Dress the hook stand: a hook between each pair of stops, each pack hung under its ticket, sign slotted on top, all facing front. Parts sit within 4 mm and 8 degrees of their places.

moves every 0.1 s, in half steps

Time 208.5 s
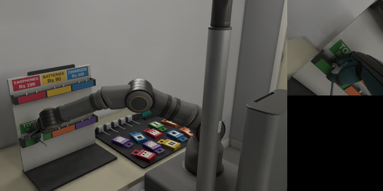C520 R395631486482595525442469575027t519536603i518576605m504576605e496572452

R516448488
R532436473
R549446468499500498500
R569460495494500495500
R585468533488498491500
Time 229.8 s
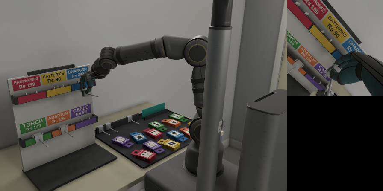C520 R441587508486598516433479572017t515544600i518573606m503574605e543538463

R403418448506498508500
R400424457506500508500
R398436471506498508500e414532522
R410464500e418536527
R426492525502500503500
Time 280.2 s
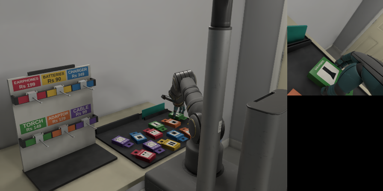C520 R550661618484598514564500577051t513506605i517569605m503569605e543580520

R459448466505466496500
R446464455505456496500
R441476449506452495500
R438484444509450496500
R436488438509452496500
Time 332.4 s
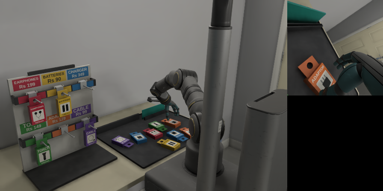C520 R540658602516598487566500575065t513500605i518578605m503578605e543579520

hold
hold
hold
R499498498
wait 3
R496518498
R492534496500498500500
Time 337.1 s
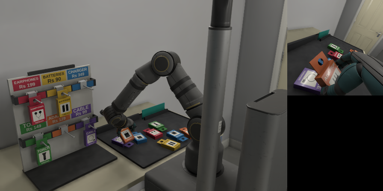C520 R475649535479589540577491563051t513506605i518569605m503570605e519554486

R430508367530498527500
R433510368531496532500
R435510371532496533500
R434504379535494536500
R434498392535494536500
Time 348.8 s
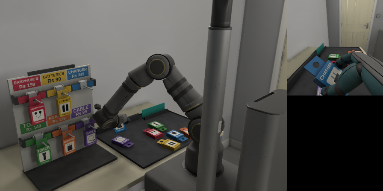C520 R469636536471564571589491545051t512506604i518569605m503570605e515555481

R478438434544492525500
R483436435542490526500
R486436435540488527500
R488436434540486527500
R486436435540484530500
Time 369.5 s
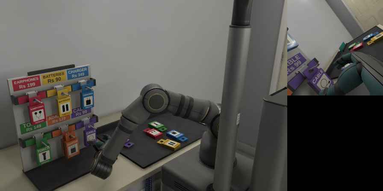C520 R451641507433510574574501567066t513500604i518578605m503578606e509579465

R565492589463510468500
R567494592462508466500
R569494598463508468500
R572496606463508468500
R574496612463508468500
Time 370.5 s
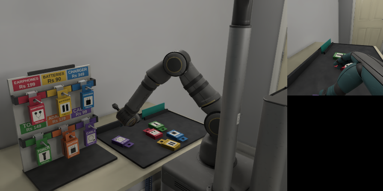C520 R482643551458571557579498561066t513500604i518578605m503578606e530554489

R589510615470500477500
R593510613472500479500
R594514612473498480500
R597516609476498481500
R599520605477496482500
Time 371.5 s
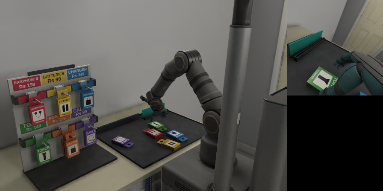C520 R519656589476593529577500564066t513500604i518578605m503578606e543557510

hold
hold
R501500502
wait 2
R496514501
R493530500
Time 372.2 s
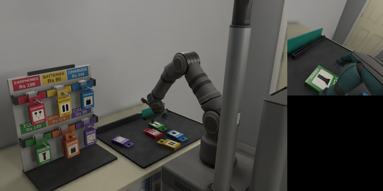C520 R519658590476593529577500564066t513500604i518578605m503578606e542559512

R493544500
R497546500502500499500
R500534500
hold
R500504500500500500500
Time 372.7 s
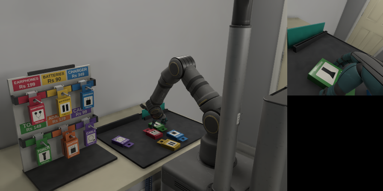C520 R518666590476593529577499564066t513500604i518578605m503578606e538564515

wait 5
R500500500
hold
hold
Rt500505500i500495500m500495500
hold
Rt500505500i500495500
Rt500505500i500495500m500495500
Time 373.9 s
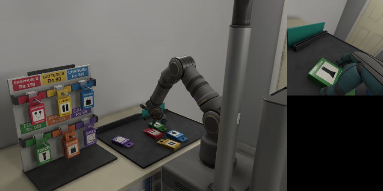C520 R518666590476593529577499564056t513505605i518573605m503574606e538564514

Rt500505500i500495500m500495500
Ri500499500m500495500
Rt500502500i500498500m500499499
Rt500508500i500495500m500498499
Rt500513499i500491499m500497499
Rt500515499i500491500m500496500
R500484500t501515499i500490500m500494500
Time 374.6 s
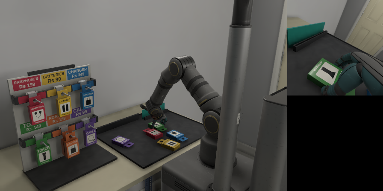C520 R518666590476593529577500564051t513507604i518571605m503571605e538564515

R499458498
R491434492502494496500i499490499m500494499
R479422478506484488500
R462424463510474480500
R449434453514468475500
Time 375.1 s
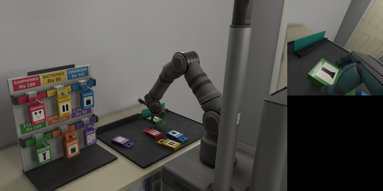C520 R516655587479593530572494569051t513507605i517570605m503570605e541557509

R445444447517464472500
R444452442520464473500
R444456439520462473500
R446456438518462474500
R446458438518462474500
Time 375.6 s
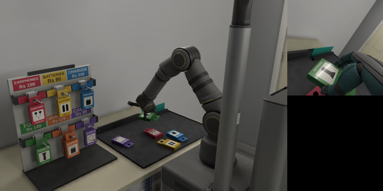C520 R504644575488592538548472583051t513507605i517570605m503570605e539552499

R447458437519462476500
R448460434521462474500
R449460433521462474500
R450462430521462474500
R453464431520462477500
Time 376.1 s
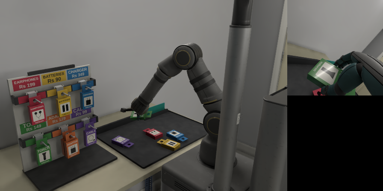C520 R494636561493587548518454587051t513507605i517570605m503570605e540548491

R454464429520462477500
R454466429520462477500
R453466428522462476500
R455468427523462478500
R455470427522460479500
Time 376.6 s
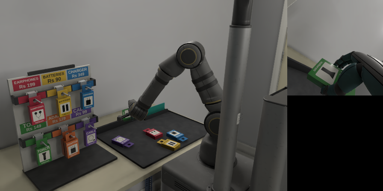C520 R484628547493580559485440579051t513507605i517570605m503570605e541545484

R457470427522460479500
R457472427522462479500
R458474424523462478500
R455476424523462478500
R455478424523462478500
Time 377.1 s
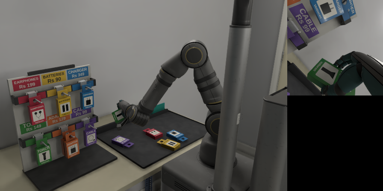C520 R475622531487571569456434560051t513507605i517570605m503570605e543544479

R457482423523462478500
R457484423523462478500
R454490422523462478500
R451496422523462478500
R449502423523462478500
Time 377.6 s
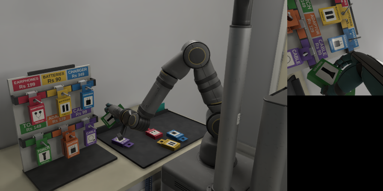C520 R465619515478562575432435533051t513507605i517570605m503570605e543544476

R448506421523462478500t500515499m500496500
R448512424522462476500
R445518427522462476500
R441524429522462476500
R440528430523462478500
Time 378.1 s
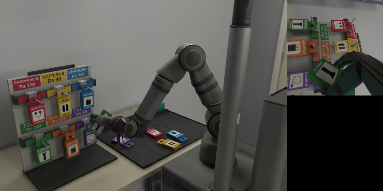C520 R453622499467554578416445502051t513507605i517570605m503571606e538546474

R438530431525464476500
R437534433525464476500
R435536434525464476500
R435540437525464476500
R434540439525464476500
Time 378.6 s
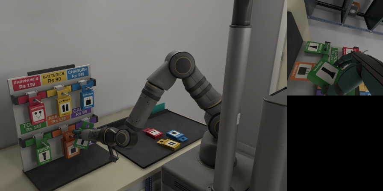C520 R439629484456546577412462472051t513507605i517570605m503571606e529552472

R434542442525464476500
R434542442525464476500
R436542445528464477500
R436542448528464477500
R435542451529464478500
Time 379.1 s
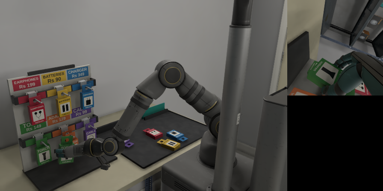C520 R425637472444540572418485445051t513507605i517570605m503571606e521560469

R433538471523468480500
R431530502518476487500
R442518523510486493500
R464508525
hold
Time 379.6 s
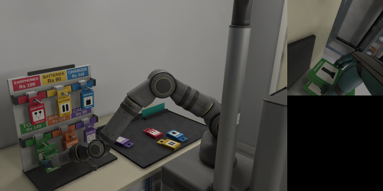C520 R412643470437537568427501432051t513507605i517570605m503571606e514568470

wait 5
R502498503
hold
hold
R501498502
hold
hold
R494496509502498499500
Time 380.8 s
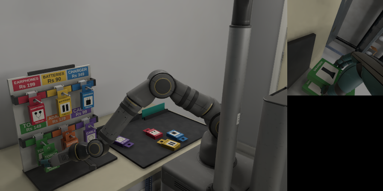C520 R412643471437537568427500432051t513507605i517570605m503571606e514568470

R488496517
R479500528
R472504533
R469506536
R469506536
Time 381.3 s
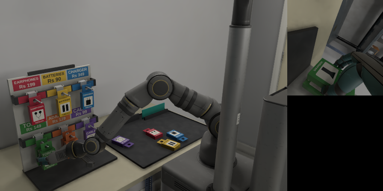C520 R407644475436537568428501431051t513507605i517570605m503571606e513570472

R479506526
R489508516
hold
R501502502
hold
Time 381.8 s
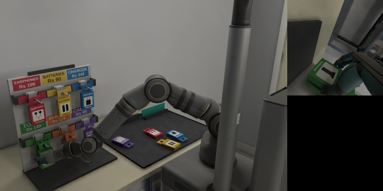C520 R404645479436537567428501431051t513507605i517570605m503571606e511573473

hold
hold
Rt499511499i500493499m500496499
Rt500504500i500498500m500499500
Rt500499500i500501500m500501500
Rt500499500i500501500m500501500
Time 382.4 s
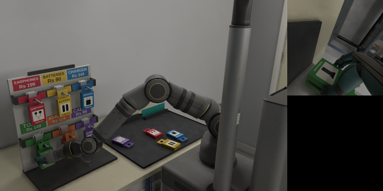C520 R404645478436537567428501431054t513506605i518571605m503572606e511573473

Rt500498500i500502500m500502500
Rt500498500i500502500m500503500
Rt500495500i500506500m500506500
hold
Rt500497500
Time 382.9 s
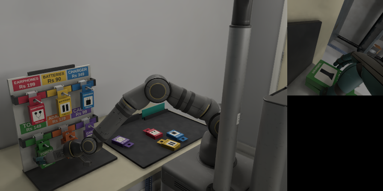C520 R404645478436537567428501431064t513501605i518577605m503578606e511573473

hold
hold
hold
R520498483m501500500
R543498468
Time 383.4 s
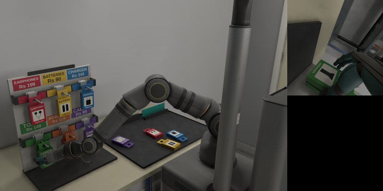C520 R406645477436537567428501431065t512500605i518578605m503578606e511573473

R572502469496498498500
R590506490492494496500
R603514527488492494500
R612518556484490492500
R615520576483490490500
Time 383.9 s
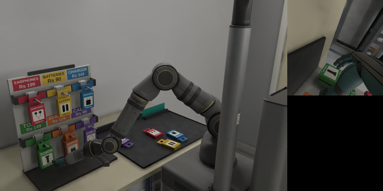C520 R425648479434544562431499428065t512500605i518578605m504578606e518563477

R617520582482490489500
R617520585480492487500
R617518585479492486500
R617516585480492483500
R618516584480492483500
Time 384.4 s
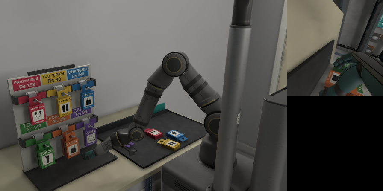C520 R448652495436557551436495424065t513500605i518578605m504578606e529555490

R620514583481492482500
R620512583481494482500
R620510580482496479500
R622508579480496477500
R622506576482496476500
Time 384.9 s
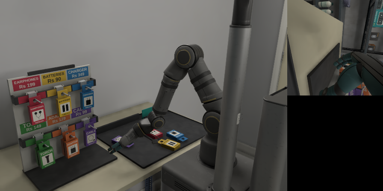C520 R473655511442572540438493422065t513500605i518578605m504578606e542550498

R625504576482496476500
R625500573482498473500
R625498573482498473500
R626494571481498472500
R626492571483498470500
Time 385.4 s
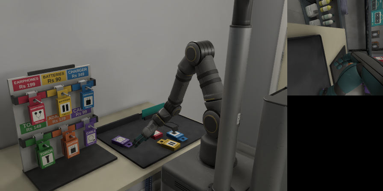C520 R499655525455585528439494421065t513500605i518578605m504578606e552547500

R626488568482498469500
R626486568482498466500
R627486565481498464500
R624490562482498463500
R600514550484498469500
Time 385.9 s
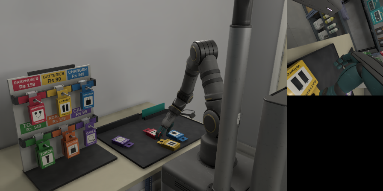C520 R525653537476596516439498421065t513500605i518578605m504578606e556547503

R571538534489498476500
R538540521
R517526510
hold
hold
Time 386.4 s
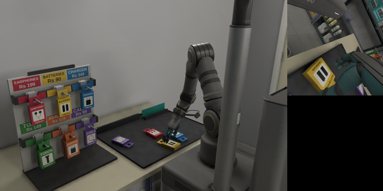C520 R532658540484598512440500420065t513500605i518578605m504578606e555551508

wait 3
R498500501
hold
hold
R496514501
R496530501
R496544501
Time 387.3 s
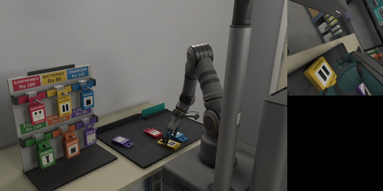C520 R532661540484598513440500420065t513500605i518578605m504578606e554552510

R497546500498502501500
R500534500
hold
hold
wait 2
Rt500505500i500494500m500495500
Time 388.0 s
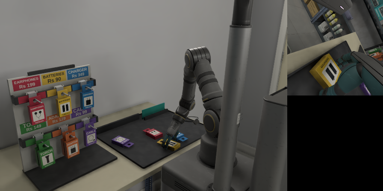C520 R531667540483598512439499421065t513500605i518578605m504578606e553555514

hold
Ri500494500
Rt500505500i500494500m500495500
Rt500505500i500494500m500495500
Rt500499500i500499500m500495500
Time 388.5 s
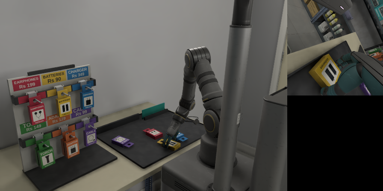C520 R531666540483598512439499421053t513505604i518571605m504571606e553555514

Rt500502500i500499500m500499499
Rt500508500i500496500m500499499
Rt501515499i500492499m500498499
Rt501516499i500491499m500496499
R500484500i500490499m500494499
R497458500501500502500i500489499
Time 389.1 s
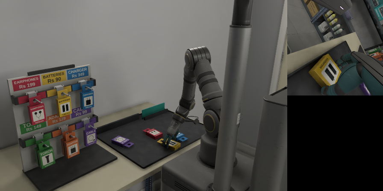C520 R531665540483598512439499421051t513507604i518570605m504570605e553555513

R484436495505500506500
R458426487512500516500t501515499
R429432476519502526500
R405442467524502535500
R391450462527502540500
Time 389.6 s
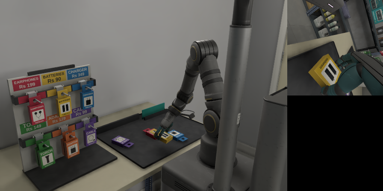C520 R519652536469592523438499421051t513507604i518569605m504570605e556547502

R384454459528502541500
R380456457528502541500
R378454454528502541500
R378452454530502540500
R377450453530502540500
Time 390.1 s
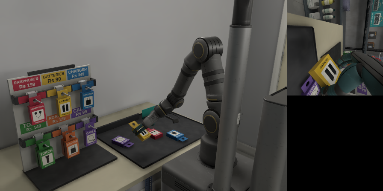C520 R493642528446573541438498422051t513507604i518569605m504570605e557542493

R380448450530502540500
R380446447530502540500
R385442444532502539500
R389438439532502539500
R395434434534504539500
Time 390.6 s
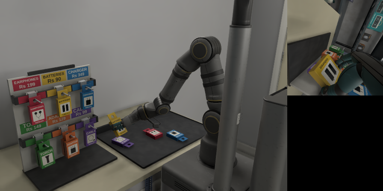C520 R469629517430546555437498422051t513507604i518569605m504570605e554541488

R401432429534504539500
R406428425534506539500
R411428422533506538500
R416424418533508538500
R422424416533510538500
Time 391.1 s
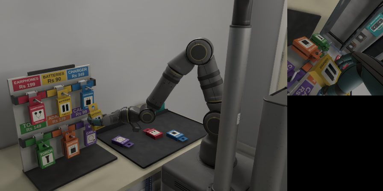C520 R449613501425511565434499425051t513507604i518569605m504570605e549542483

R426424415534512535500
R430424417534514535500
R430434440530514530500
R430452477521512522500
R440474507514508512500
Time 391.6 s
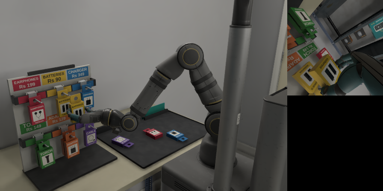C520 R435599488432482571428500431051t513507604i518569605m504570605e539546480

R463488518
R486496511502500503500
R499498506
hold
hold
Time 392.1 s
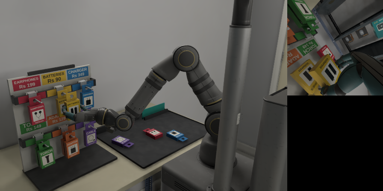C520 R431598490433479571427500431051t513507604i518569605m504570605e536548482

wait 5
R497498510499500498500
R489498518496500498500
R479500528
R472504533496500498500
R469508536
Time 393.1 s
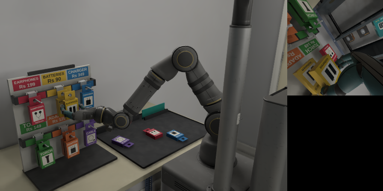C520 R429599493433481572427499431051t513507604i518569605m504570605e535549483

R471508534
R480508527
R489508516
hold
hold
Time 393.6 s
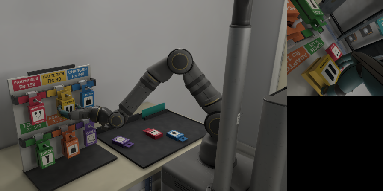C520 R424601498433482572427499431051t513507604i518569605m504570605e532551485

hold
Rt500511499i499493499m500497500
Rt500504500i500497500m500499500
Rt500499500i500501500m500501500
Rt500499500i500501500m500501500
Rt500498500i500502500m500502500
